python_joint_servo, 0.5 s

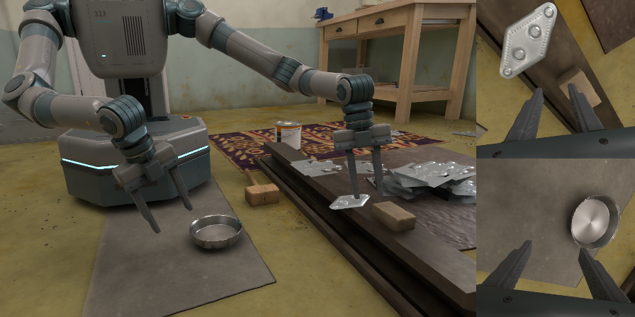R joints 56 -2 -65 56 64 -81 24, 632 121 147, -13 28 -95, -40 86 31, 80. L joints 40 49 -32 63 52 -75 -26, 675 608 161, 22 8 -97, 40 90 17, 43. Torso joints 138. Camera 1302 149 483, -94 19 -30, 21 98 -4
right.servo_j([0.973, -0.034, -1.141, 0.971, 1.124, -1.417, 0.415])
right.gripper.move(0.080)
left.servo_j([0.694, 0.851, -0.567, 1.098, 0.900, -1.312, -0.450])
left.gripper.move(0.043)
torso.move(0.138)

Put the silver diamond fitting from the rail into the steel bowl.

right.servo_j([0.976, -0.035, -1.140, 0.965, 1.124, -1.417, 0.411])
left.servo_j([0.776, 0.807, -0.738, 1.118, 0.807, -1.493, -0.645])
